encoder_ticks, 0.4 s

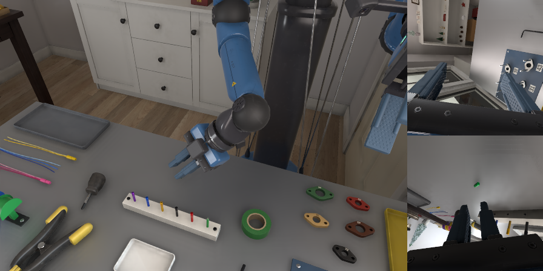R joints -16 -2 84 -42 -87 57, 431 -271 54, 14 -66 -74, 63 64 -45, 20. L joints -20 8 122 0 -75 94, 584 33 358, 77 -28 -58, -56 14 -81, 94. Torso joints 800. Camera 854 -123 557, -73 -15 -67, -21 98 0
1865,2024,3004,1566,1061,2694,20,1821,2141,3437,2048,1189,3114,94,800

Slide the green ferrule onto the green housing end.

1863,2030,2993,1565,1033,2891,20,1821,2141,3437,2048,1189,3114,94,800
